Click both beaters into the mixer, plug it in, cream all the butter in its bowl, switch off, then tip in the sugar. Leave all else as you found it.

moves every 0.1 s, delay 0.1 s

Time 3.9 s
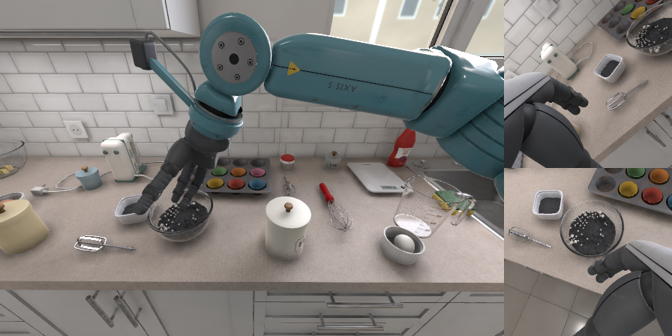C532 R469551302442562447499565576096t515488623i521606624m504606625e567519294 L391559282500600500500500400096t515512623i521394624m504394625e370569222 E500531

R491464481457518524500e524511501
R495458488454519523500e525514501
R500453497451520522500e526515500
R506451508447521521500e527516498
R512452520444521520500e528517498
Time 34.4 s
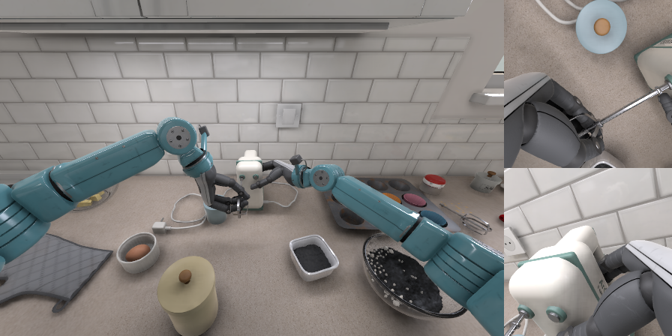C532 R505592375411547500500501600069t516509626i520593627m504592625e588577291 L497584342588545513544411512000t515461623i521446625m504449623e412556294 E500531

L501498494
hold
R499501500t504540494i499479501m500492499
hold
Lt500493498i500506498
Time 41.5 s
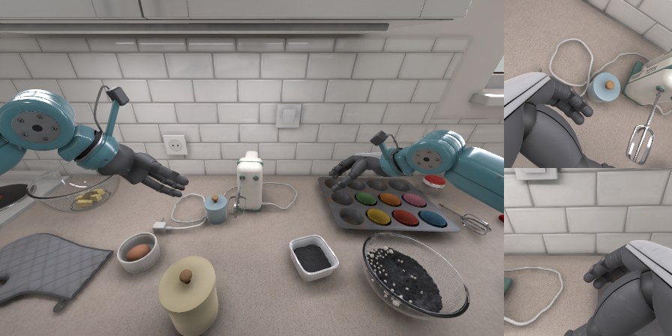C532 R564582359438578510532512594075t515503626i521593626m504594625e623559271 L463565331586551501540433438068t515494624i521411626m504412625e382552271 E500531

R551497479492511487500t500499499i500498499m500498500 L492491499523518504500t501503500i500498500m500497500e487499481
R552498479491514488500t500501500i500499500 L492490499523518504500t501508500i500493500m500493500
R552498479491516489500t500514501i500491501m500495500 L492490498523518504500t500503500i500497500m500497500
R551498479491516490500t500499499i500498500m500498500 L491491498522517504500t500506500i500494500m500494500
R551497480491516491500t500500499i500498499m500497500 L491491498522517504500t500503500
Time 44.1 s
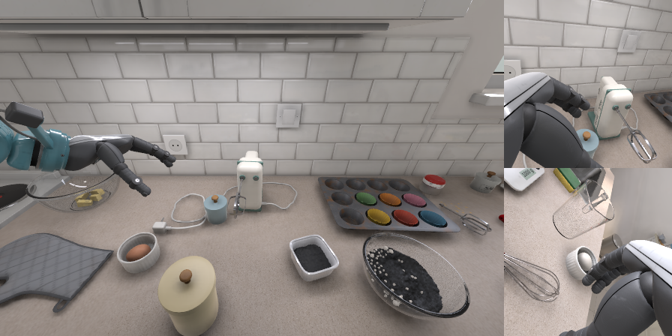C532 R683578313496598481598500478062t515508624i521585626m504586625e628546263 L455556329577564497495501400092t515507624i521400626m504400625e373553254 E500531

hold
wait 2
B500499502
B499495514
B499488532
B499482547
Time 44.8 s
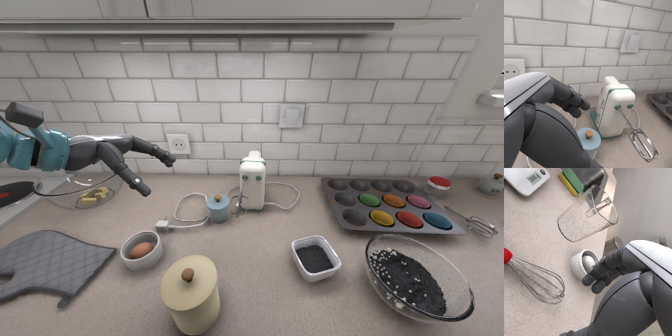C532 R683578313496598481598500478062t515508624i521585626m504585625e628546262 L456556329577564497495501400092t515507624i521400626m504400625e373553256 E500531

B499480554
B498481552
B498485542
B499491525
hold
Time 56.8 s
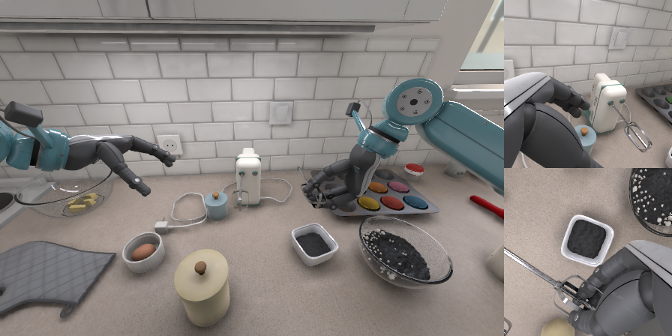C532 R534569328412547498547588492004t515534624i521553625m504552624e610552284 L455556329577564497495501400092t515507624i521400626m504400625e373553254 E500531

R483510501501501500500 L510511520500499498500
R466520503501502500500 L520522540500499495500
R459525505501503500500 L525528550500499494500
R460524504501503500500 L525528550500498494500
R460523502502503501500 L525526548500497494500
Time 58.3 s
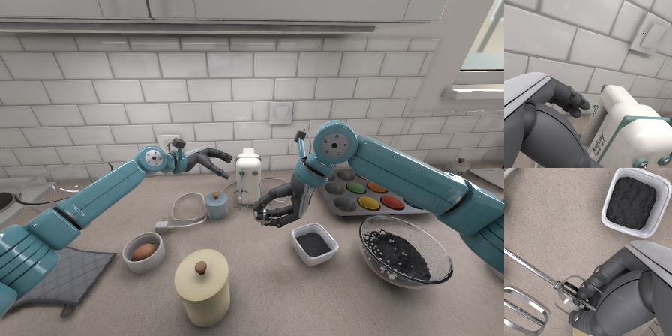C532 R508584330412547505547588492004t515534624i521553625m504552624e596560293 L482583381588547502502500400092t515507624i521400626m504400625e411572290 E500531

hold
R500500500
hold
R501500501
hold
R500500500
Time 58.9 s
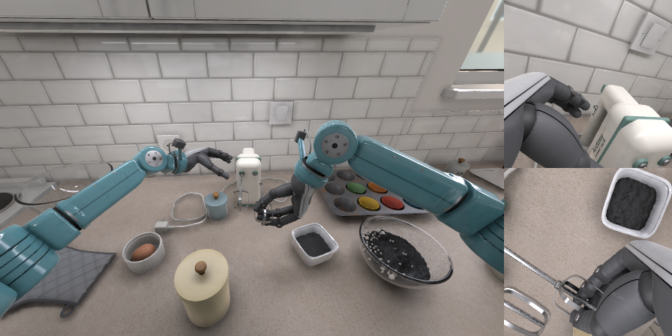C532 R508584331412547505547588492003t515535623i521554625m504552624e595560293 L482584381588547502502500400092t515507624i521400626m504400625e411572290 E500531

hold
R498501504500500503500 L506503501
R495503511500501508500 L518509503500501500500
R494504516500501512500 L525514503
R493504517500501513500 L525514503500501500500
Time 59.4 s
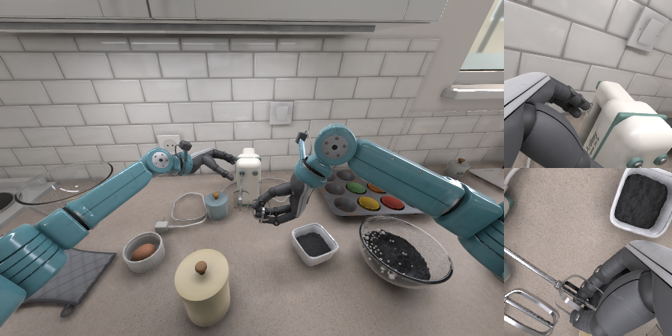C532 R506585334409540506540591491003t515535623i521554625m504552624e596561292 L487586382588547501501500400092t515507624i521400626m504400625e414573291 E500531

R494503513500501510500 L523513501
R497501506500501505500 L521511500
L516508500
hold
Li501501500
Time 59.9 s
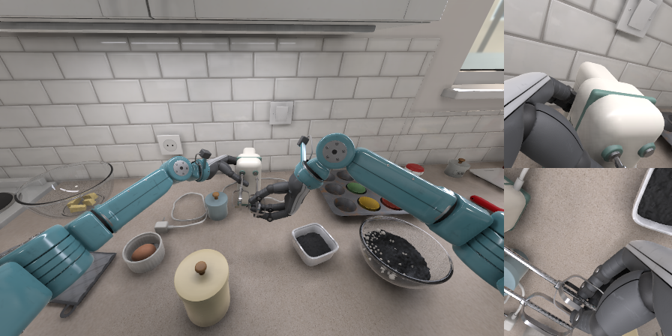C532 R504585338405529507529595490003t515535623i521554625m504552624e595566291 L497591382588547501501500400092t515507624i521399625m504400625e422575293 E500531

Ri500491497m500498499
hold
hold
hold
R500499499
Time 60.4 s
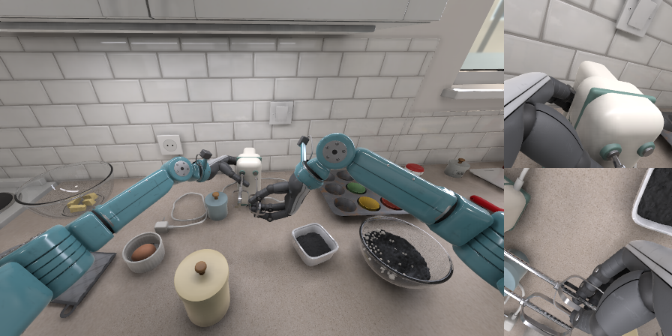C532 R504585338405530507529595490002t514535623i522554625m504551624e595566291 L497592382588547501501500400092t515507624i521399625m504400625e422575293 E500531

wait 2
R500500500 Li501502500
hold
Lt500498500i500501500m500503500
Lt500492500m500509500
Lt500489500m500512500
Lt500489500m500512500
Lt500490500
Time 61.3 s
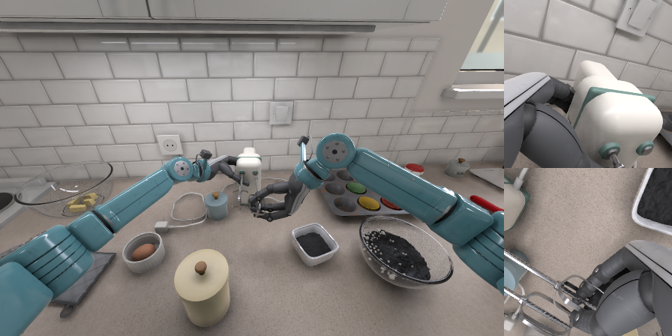C532 R504585338405530507529595490002t514535623i522554625m504551624e595566291 L497592382588547501501500400081t515500625i521400625m504407625e422575293 E500531

Lt500489500m500499500
Lt500493500i500508502m500503500
Lt501476498i500520502m500510499
Lt503460492i500532501m500518498
Lt503454489i500529499m500518497
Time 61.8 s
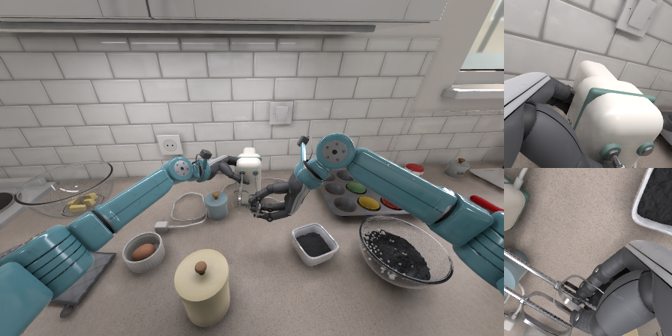C532 R504585338405530507529595490002t514535623i522554625m504551624e595566291 L497592382588547501501500400070t515494625i521408626m504410625e422575293 E500531

Lt504452488m500519497
hold
Rt503510497i498490496 Lt503453488
Lm501520497
hold
hold
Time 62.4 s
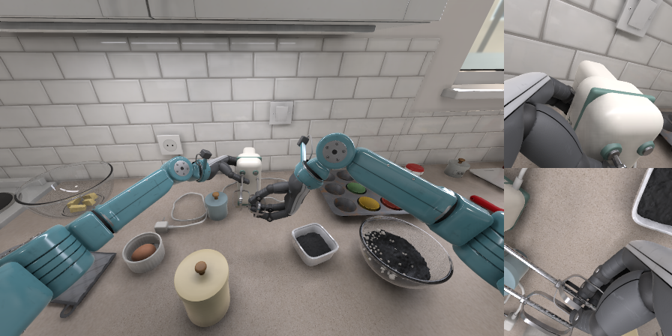C532 R504585338405530507529595490002t515535623i520553625m504551624e595566291 L497592382588547501501500400068t516493625i521410626m504410625e422575293 E500531

R500500504500498501500
R501501510501496501500
R501501510501497501500
R500500505t501510498i500491497
R500499501
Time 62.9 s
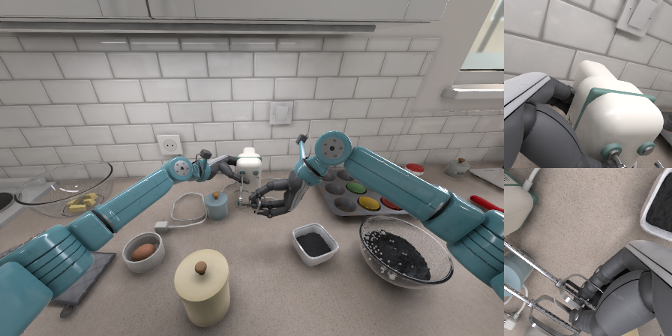C532 R504585341404528503528596492002t516535623i520553625m504551624e594566292 L497592382588547501501500400068t516493625i521410626m504410625e422575293 E500531

hold
hold
R500500500
R499499500
R498498501
R499499503
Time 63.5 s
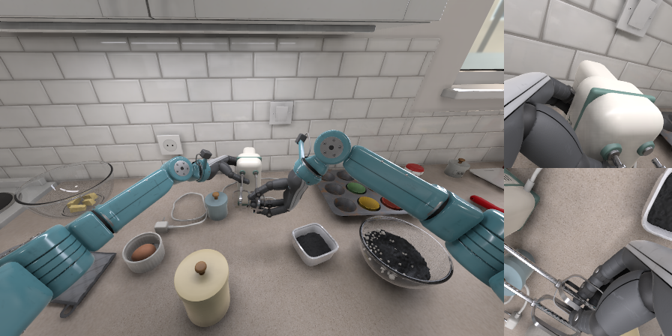C532 R504585341404528503528596492003t515534624i521553625m504551624e593566292 L497592382588547501501500400068t516493625i521410626m504410625e422575293 E500531

Rt501512496
hold
hold
R500500501
R500500504
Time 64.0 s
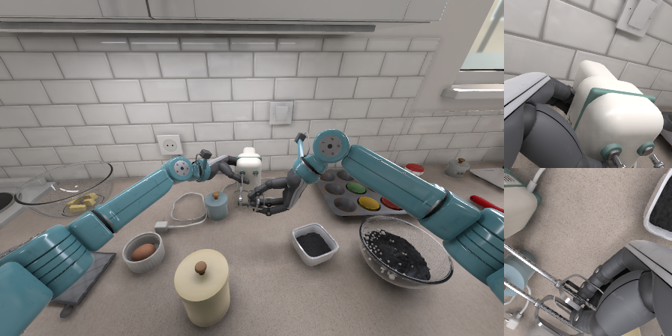C532 R504585342404528503528596492002t515535623i521553625m504551624e592566293 L497592382588547501501500400068t516493625i521410626m504410625e422575293 E500531

R500499507
R501499509 L502500498
R501499511 L502500497
R501500513
R501499513 L502500497
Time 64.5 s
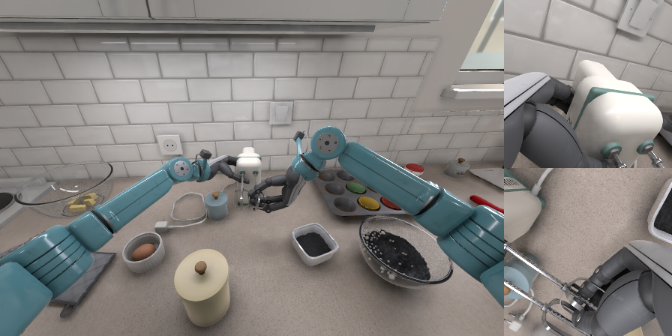C532 R504585345404528503528596492001t512536623i521553625m504550623e590565294 L497592382588547501501500400068t516492625i521409626m504410625e422575293 E500531

R501499511t504509498 L502500496501501500500
R501499509 L503500495
R501499509 L503500494
R501499508 L503500493
R501499509 L504499492i500529499m500520497
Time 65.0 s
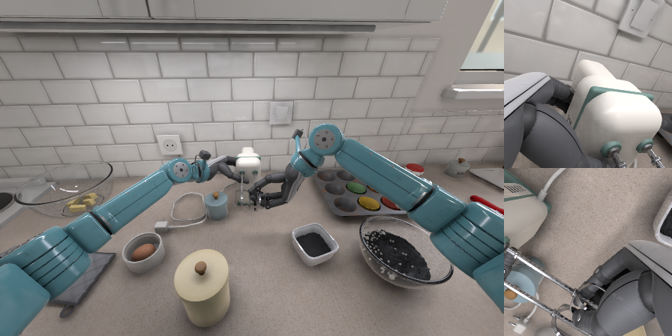C532 R504585348404528502528596492000t512536623i520553625m504550623e588564295 L496592382589546502502500400068t516491625i520408625m504408625e421576292 E500531

R501499510
hold
L506500492
hold
hold
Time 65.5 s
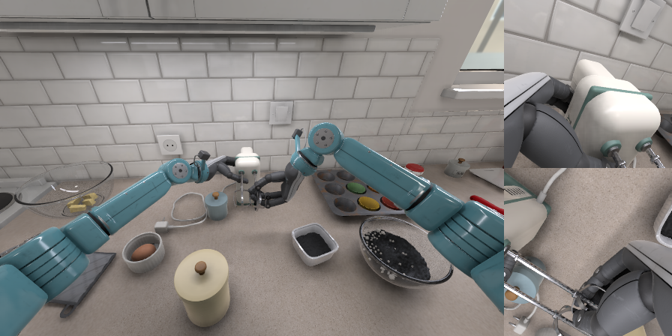C532 R504585349404528502528596491000t512536623i520552625m504550623e587564295 L496592382589546503503500400068t516490625i520407625m503407625e420576292 E500531

R500499510
R501499512 L507500492
hold
hold
hold
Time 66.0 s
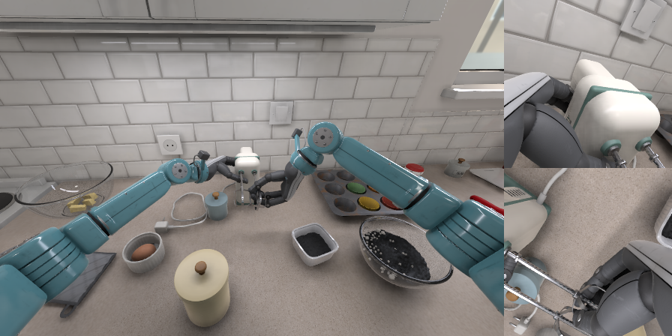C532 R504585349404528501528596491000t512536623i520552624m504550623e586564295 L495592382589546503503500400068t516489625i520406625m503407625e420576292 E500531

R500499512 L508500491
R500499514 L508500490
L508500490
hold
hold
R501499511
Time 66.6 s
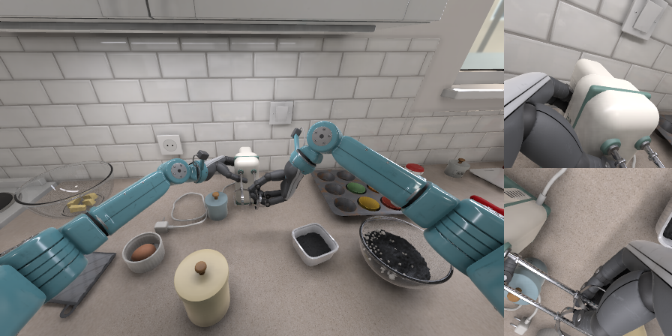C532 R504585350404528501528595491000t512536623i520552625m504550623e586564296 L495592382589546503503500400068t516488625i520405625m503406625e420576292 E500531

hold
R501499507 L510500491
R501499503 L510500493
R501499500e505498499 L510501495
R500499497 L508501496
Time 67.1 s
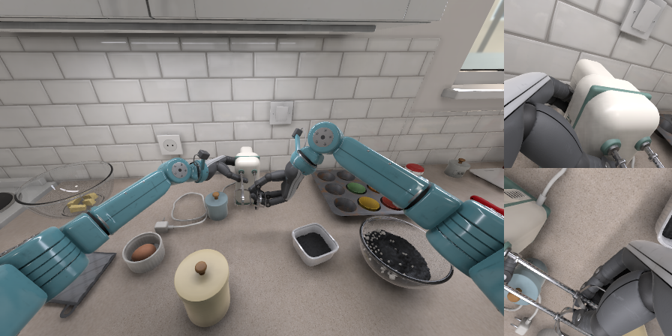C532 R504585350404528502528596491000t512536623i520552625m504550623e587564295 L496591382589546502503500400068t516488625i520406625m503406625e420576292 E500531

R500499495 L506501498
R500499493 L505501500
R500499494t503510497i500492497 Lt503456488i500528499m501519498
hold
Li499525499m500517498
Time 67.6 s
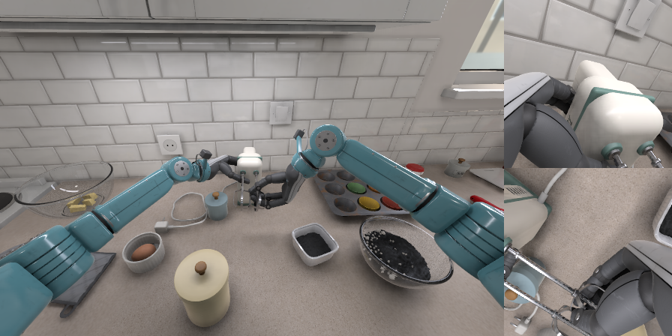C532 R504585348404528504528596492000t514536623i521553625m504550623e589564294 L497591382588547501501501400068t516492625i521410626m504410625e422576293 E500531

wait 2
Rt501510497
hold
Rt500506498i499495498
R502499498t500501500i500499500
R503499497t500499500i500501500m500501500
R502500493t500498500i500501500m500502500
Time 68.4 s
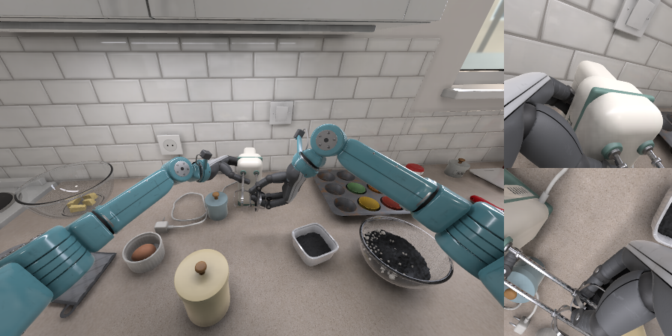C532 R504585347404528504528596492001t514535623i521553625m504550624e589564294 L498591382589546500500501400068t516492625i520410626m503410625e422576293 E500531

R501500490t501500500m500501500
R502500488t500500499m500502500
R502500490t500497500i500503500m500505500 L500500501
R503499495t500492501i500512500m500515501
R504499498t500494501i500511500
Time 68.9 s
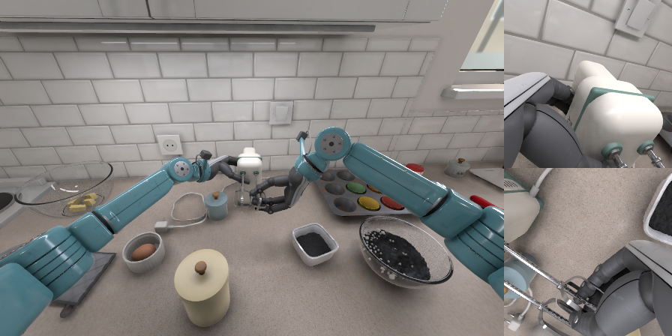C532 R505584343404528504528596493008t515532623i521556625m504553623e592565293 L497592382589546501500501400068t516492625i520410626m503410625e422576293 E500531

R505499500t500491501i500511500m500519501
R506499500t500496500i500506500m500513501
R506499500t500494500i500507500m500515500
R507498500t501496500m500508500 Lt504454488
R508498500t501495501i500505501m500502501
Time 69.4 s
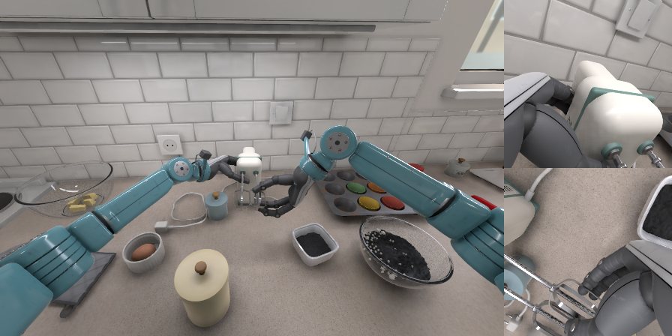C532 R508584343404528503528596492036t515522624i521570625m504576624e594565292 L497591382589546501501501400068t516492625i520410626m503410625e422576293 E500531

R509497499t500495500i500505500m500499501
R511497499t500497500i500504500
R514496499t500498500i500504500m500501500
R520494499i500502500m500501500
R525492499
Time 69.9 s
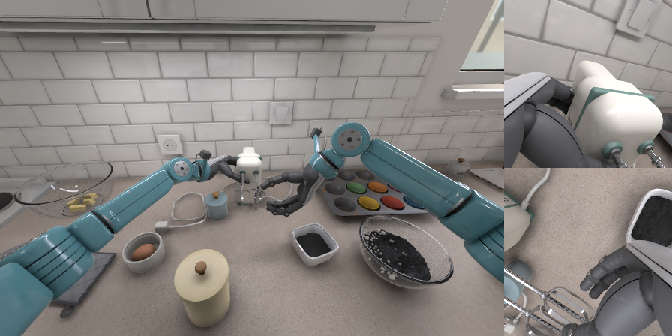C532 R514582343404528503528596493045t515517624i521577625m504577625e598564290 L497592382589546501501501400068t516492625i520410626m503410625e422576293 E500531

R530491499
R532491499
R533490499
R528492499
R516495499
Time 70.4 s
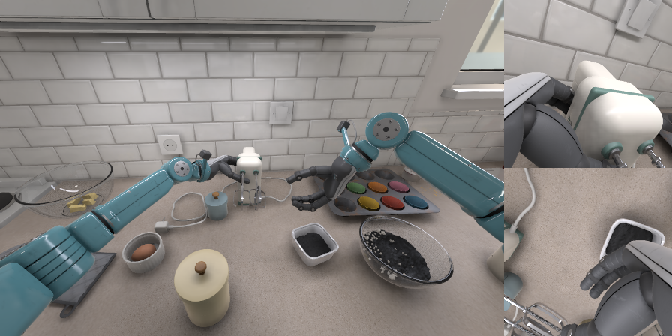C532 R530577342404528504528596492046t515517624i521577625m504578625e607562285 L497592382589546501501501400068t516492625i520410626m503410625e422576293 E500531

hold
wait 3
Lt502471496i500515500m500510499
Lt500495500i500502500m500502500
Lt500501500i500499500m500499500
Lt500501500i500499500m500499500
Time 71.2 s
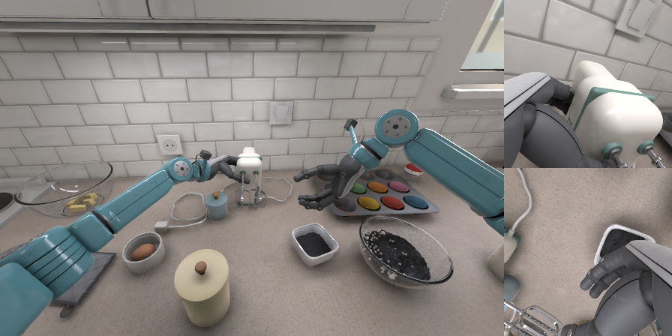C532 R533576342404528503528596492046t515517624i521577625m504578625e609562284 L497592382589546501501501400070t516494625i520409625m503409625e422576293 E500531

Lt500501500i500498500m500498500
Lt500502499i500498500m500498500
Lt500507499i501492500m500492500
Lt500514499i501490499m501488500
Li502490499m501488500
Lt499507500i502492497m501494500
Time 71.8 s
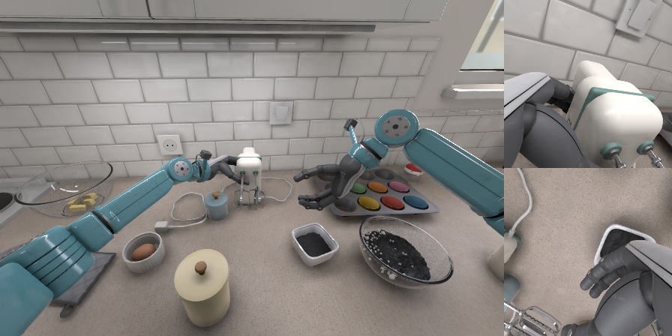C532 R533576342404528503528596492046t515517624i521577625m504578625e608562284 L497592382589546501501501400087t516502624i520398625m503401625e422576293 E500531

Lm501500500
Lt499499501i501498499m500502500
Li501501500m500503500
Li501504501m500503500
Lt500499500i501507502m500502500
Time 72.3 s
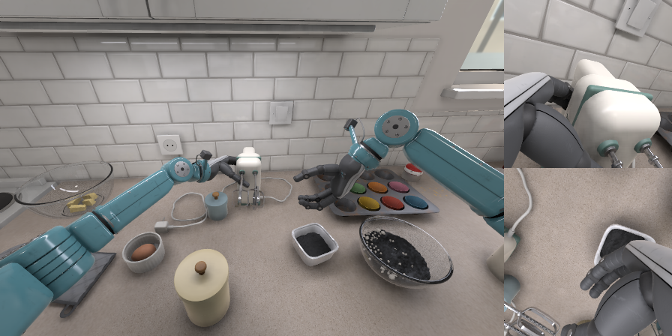C532 R533576342404528503528596492046t515517624i521577625m504578625e608562284 L497592382589547501501501400096t515509624i521391622m504397625e422576293 E500531

Li501508503
Li501510503
Li501510503
Li500508502
Li500506502
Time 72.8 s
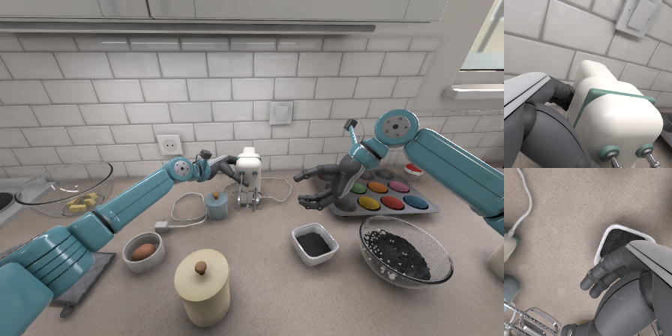C532 R533576342404528503528596492046t515517624i521577625m504578625e608562284 L497591382589546501501501400093t515508624i521402626m504398625e422576293 E500531

Li500505501
hold
hold
L497503502500501501500t500498501m500501500
L492504504500502501500i500503501
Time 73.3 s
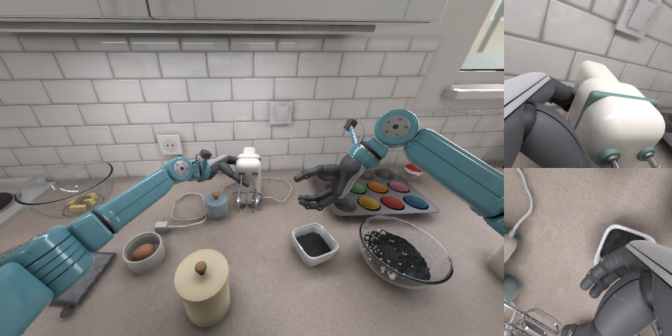C532 R533576342404528503528596492046t515517624i521577625m504578625e608562284 L497591383589547501500501400091t515508624i521407627m504399625e422576293 E500531

L485501503t501497501i499502501
L479496501
L474490500e483494497
L472486500t500495501i500498499m500502500e482492497
L471484500t500501499i501492498m499500500e483491496
